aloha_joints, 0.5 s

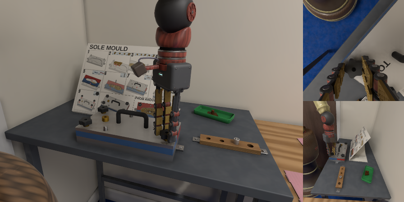R joints 27 6 41 104 -1 29 24, 440 -210 82, 0 -1 -100, 78 63 0, 33. Torso joints 246. Camera 17 -252 320, 92 19 -35, 21 -98 3
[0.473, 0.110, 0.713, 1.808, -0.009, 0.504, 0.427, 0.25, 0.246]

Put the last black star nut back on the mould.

[0.474, 0.112, 0.713, 1.807, -0.005, 0.505, 1.533, 0.18, 0.246]
